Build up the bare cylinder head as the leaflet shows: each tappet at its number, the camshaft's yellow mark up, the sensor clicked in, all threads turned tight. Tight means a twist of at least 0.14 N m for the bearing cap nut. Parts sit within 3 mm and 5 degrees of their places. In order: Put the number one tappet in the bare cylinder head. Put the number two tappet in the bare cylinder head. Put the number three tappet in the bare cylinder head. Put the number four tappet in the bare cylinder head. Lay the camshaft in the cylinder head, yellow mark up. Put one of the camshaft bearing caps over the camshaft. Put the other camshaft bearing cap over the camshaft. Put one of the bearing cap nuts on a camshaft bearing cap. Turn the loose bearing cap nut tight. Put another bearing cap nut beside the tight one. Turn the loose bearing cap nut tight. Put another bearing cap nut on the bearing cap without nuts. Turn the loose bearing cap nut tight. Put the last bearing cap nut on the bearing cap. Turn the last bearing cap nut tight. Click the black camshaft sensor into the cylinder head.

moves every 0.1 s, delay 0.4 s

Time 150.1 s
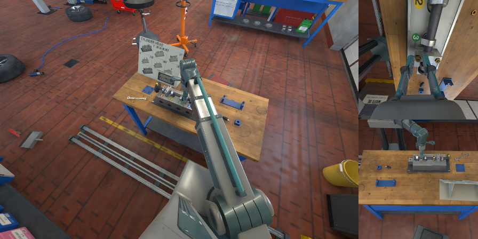C559 R509654390500600500520500598022e515601366 E527560

R500500500500431500500
R500500500500431500500
R500500500500431500500
R500500500500431500500
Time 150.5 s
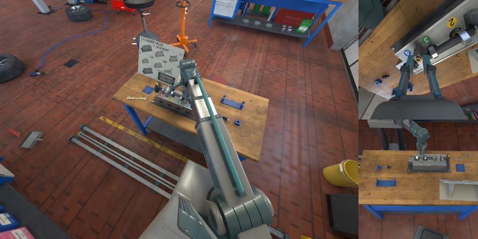C559 R509654390500600500441500580022e515601366 E527560

R500500500500431500500
R500500500500431500500
R500500500500431500500
R500500500500432500500
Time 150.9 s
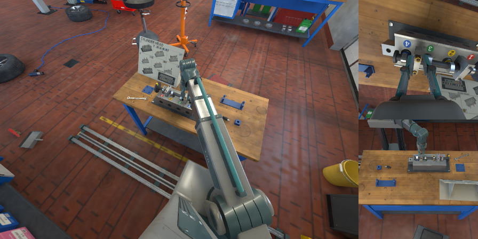C559 R509654390500600500400500509022e515601366 E527560

R500500500500432500500
R500500500500431500500
R500500500500435500485
R500500500500454500500
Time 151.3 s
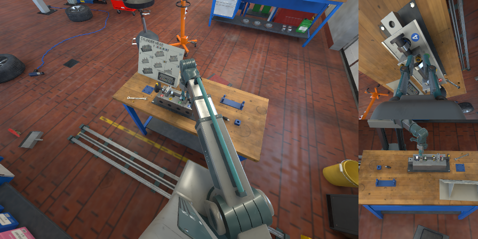C559 R509654390500600500426500432022e515601366 E527560

hold
R500500500500494500500
R500500500500506500500
R500500500500526500500
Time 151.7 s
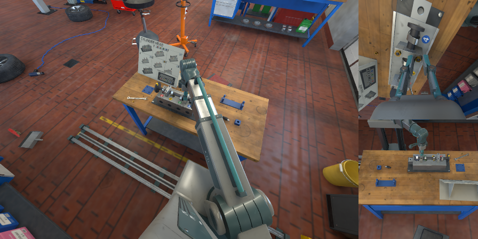C559 R509654390500600500500500400022e516601366 E527560

R500500500500547500500
R500500500500562500500
R500500500500567500500
R500500500500568500500
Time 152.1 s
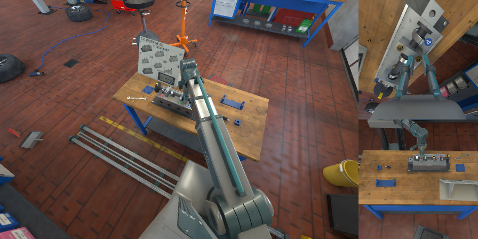C559 R509654390500600500518500402016e516601366 E527560

R500500500500568500500
R500500500500568500500
R500500500499568500500
R500500500499568500500
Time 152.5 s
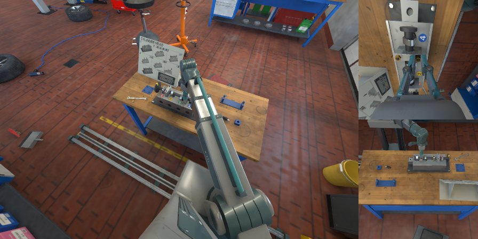C559 R509654390500600500455500411013e516601366 E527560

R500500500500569500500
R500500500500569500500
R500500500500569500500
R500500500500568500500
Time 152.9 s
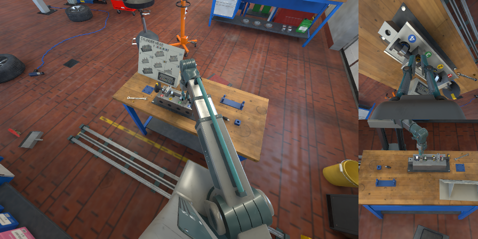C559 R509654390500600500404500473013e515601366 E527560

R500500500500568500500
R500500500500568500500
R500500500500568500500
R500500500500568500500
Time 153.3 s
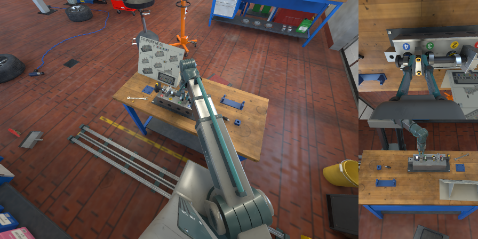C559 R509654390500600500415500553012e515601366 E527560

R500500500500569500500
R500500500500569500500
R500500500500565500500
R500500500500545500500
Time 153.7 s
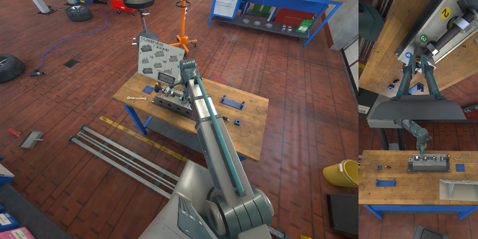C559 R509655390500600500481500598012e515601366 E527560

R500500500500523500500
hold
hold
hold
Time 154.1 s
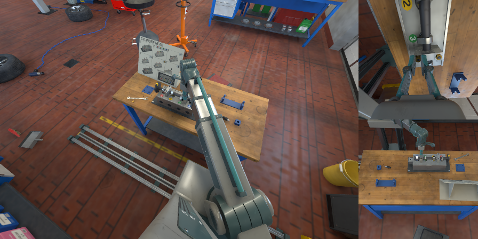C559 R509655390500600500560500580012e516601366 E527560

R500500500500500500510
R500500500500500500509
hold
hold
hold
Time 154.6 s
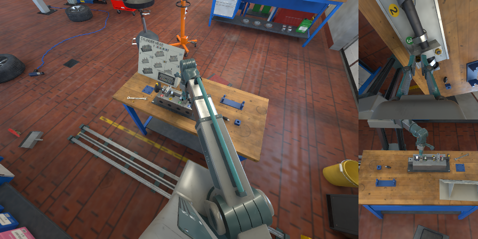C559 R509655390500600500574500567012e516601366 E527560

hold
R500500500500496500500
R500500500500477500500
R500500500500455500500
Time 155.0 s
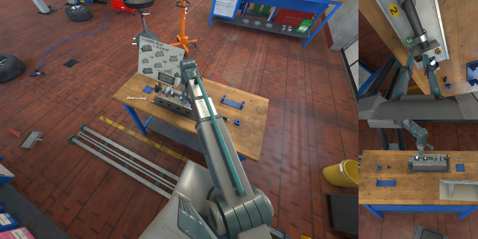C559 R509655390500600500575500567022e516601366 E527560

R500500500500438500500
R500500500500432500500
R500500500500431500500
R500500500500431500500
R500500500500431500500
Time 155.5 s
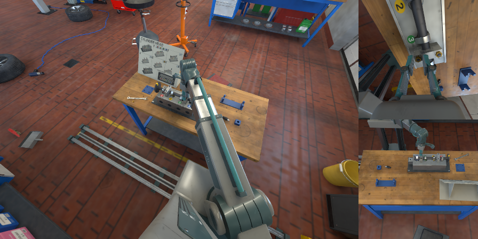C559 R509655390500600500557500582022e516601366 E527560

R500500500500431500500
R500500500500432500500
R500500500500432500500
R500500500500431500500
